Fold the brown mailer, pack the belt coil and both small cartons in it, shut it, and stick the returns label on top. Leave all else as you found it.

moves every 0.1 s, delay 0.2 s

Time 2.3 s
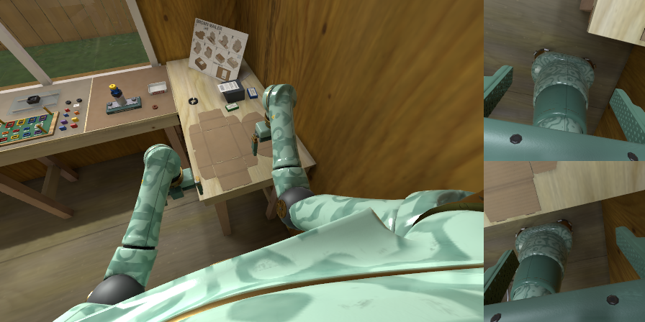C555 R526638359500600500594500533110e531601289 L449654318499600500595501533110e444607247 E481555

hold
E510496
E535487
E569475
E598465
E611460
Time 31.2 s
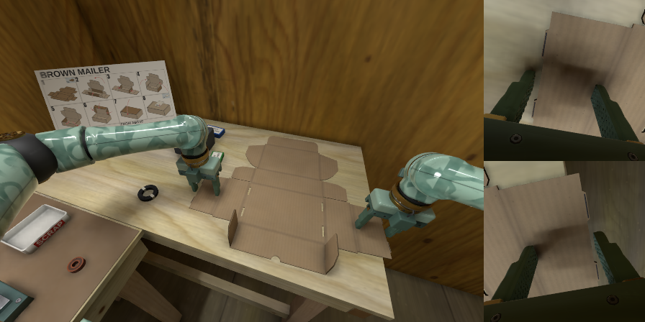C542 R584620312493600503596508474064e625548251 L472619345506600498596494473065e406556313 E516542

R498495500 L504497498
R497491500 L504492498
R495487500 L504487498
R493482501501500504500 L506481498499500495500
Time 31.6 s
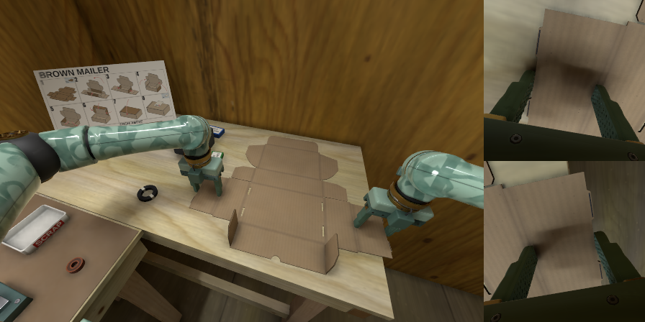C542 R584618313494600502596507474065e624547252 L473618344506600498596494474065e406555313 E516542

R490478502502500508500 L510477497498500492500
R485475503503499512500 L514475495497500488500
R481475503504499515500 L518474494496500485500
R474476505505500517500 L525476492495500483500
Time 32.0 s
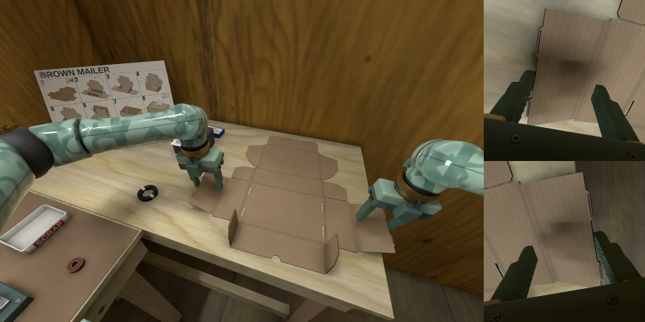C542 R581608314484599505595517474065e626544250 L476608344516599496595483474065e404552313 E516542

R474479506505500517500 L527479491495501483500
R496484501504500515500 L505484497495501485500
R522492493503500513500 L479491505496500487500
R533505489503500513500 L467504509497499487500
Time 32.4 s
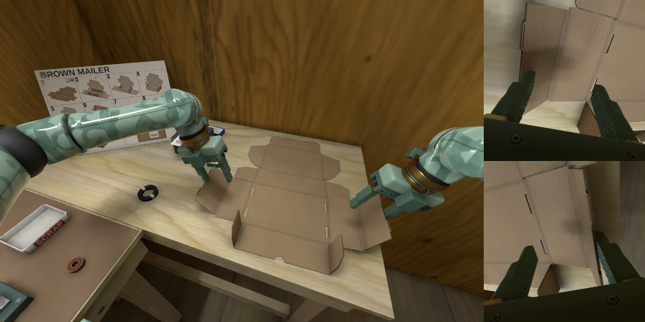C542 R576601314463592511589538476064e627545246 L480601342536593490589462475064e401552311 E516542

R527518491503500513500 L473518507497500486500
R509531497503499512500 L491530503497500488500
R490535503503499509500 L509534498497500491500
R469518509501500503500 L530518491499500497500
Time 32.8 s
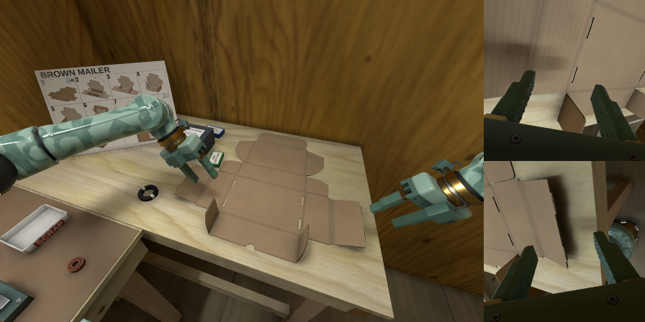C542 R584607312449585514582553478064e631551236 L472607345551585486582447477064e392557303 E516542

R458497511499501496500 L542497488501500504500
R464482509498501489500 L536482489503500510500
R476477506497500486500 L523477493504500514500
R480474505496500486500 L519474494505500514500
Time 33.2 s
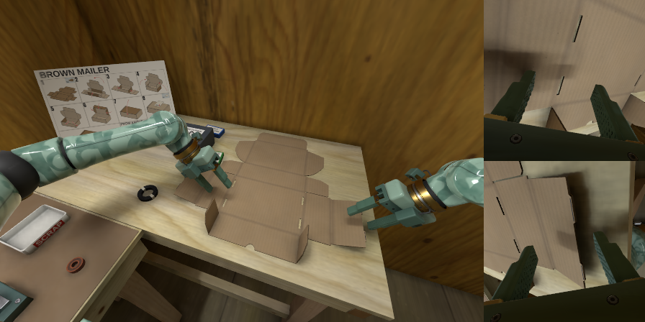C542 R571609316452587514583550477064e628552244 L486609340548587486584450477064e400559308 E516542

R477473506497500487500 L522474493504500513500
R472476508497500489500e481474532 L528477491503500511500
R467481509497500490500 L533481490503500510500
R463490510498500492500 L536490489502500508500
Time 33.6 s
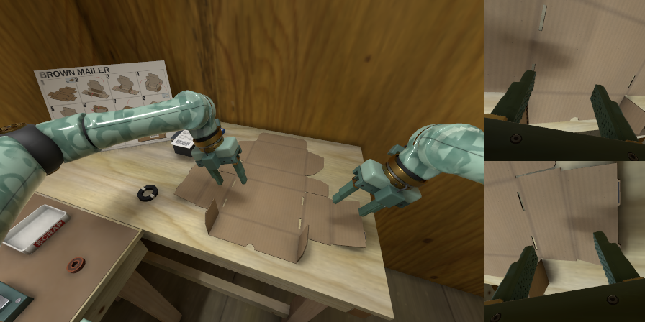C542 R561599319469595509591533475064e621542256 L496599338531595492591468475064e412551316 E516542

R468496508498500493500 L531496491502500507500
R499496499498500493500 L501496499502500507500
R534493490498500493500 L466493509502500507500
R554494486499500493500 L446495515502500507500
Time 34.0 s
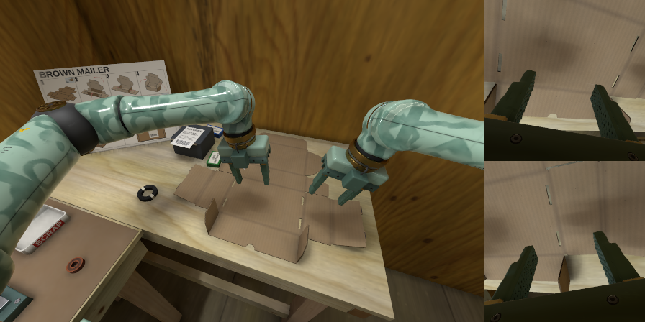C542 R551596321480598505594521474064e612536267 L505596335520598495594480474064e425545321 E516542

R556499488498500492500 L445499518502500508500
R549504501498500493500 L459504527502500507500
R538508517498500495500 L476508535501500505500
R527512534 L495512543
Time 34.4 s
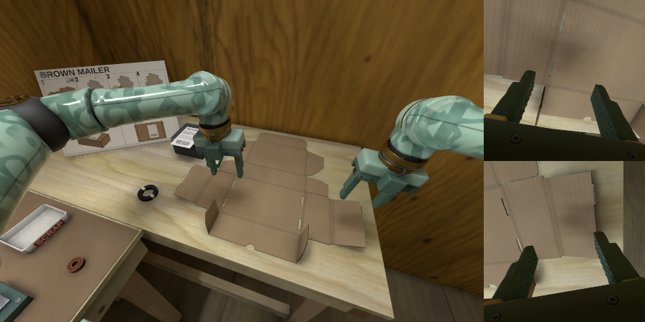C542 R573595318490599504596511474064e620534258 L485595344510600498596490474064e413542318 E516542

R517515545 L509515548
R508520546500500499500 L517520544
R502526540 L519526536
R492536528 L521536520
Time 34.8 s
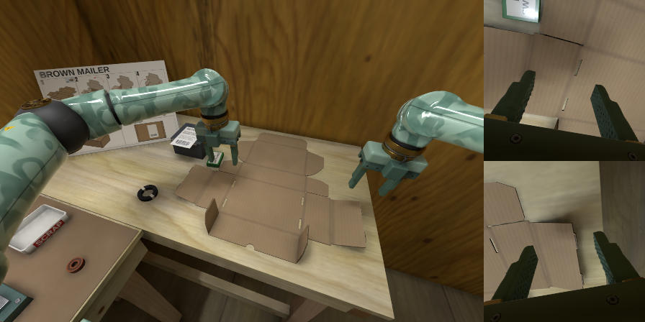C542 R581602334492600502596508474064e612539267 L487602362507600497596492474064e424546321 E516542

R485542516 L521543506
R488530507 L514531499
R494512502
hold
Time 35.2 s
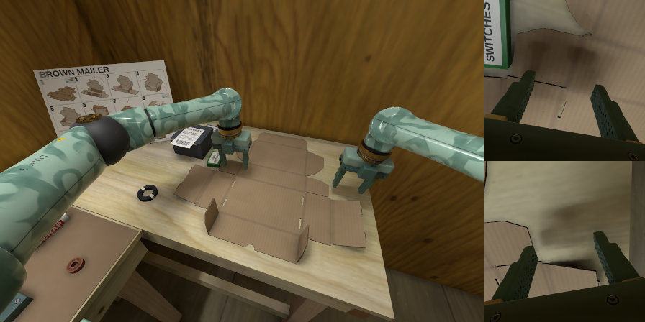C542 R577616342493600502596507474064e603548274 L494616367507600497596493474064e436554321 E516542

hold
R499485496 L496484496
R498473491 L489469493
R496472482500501500500 L473471490500501500500
